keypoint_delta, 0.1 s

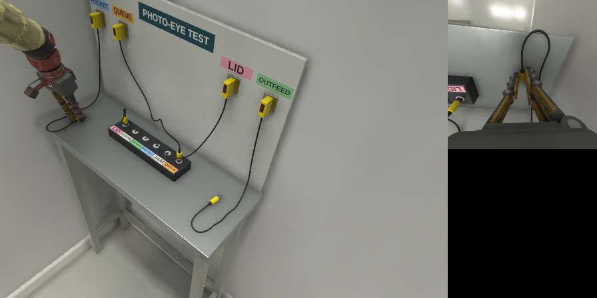R -404 639 785, 11 97 20, -87 0 49, 14. Camera 663, 9 68 73, 99 -13 0

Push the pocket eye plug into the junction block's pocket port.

R500498499488501508512501495
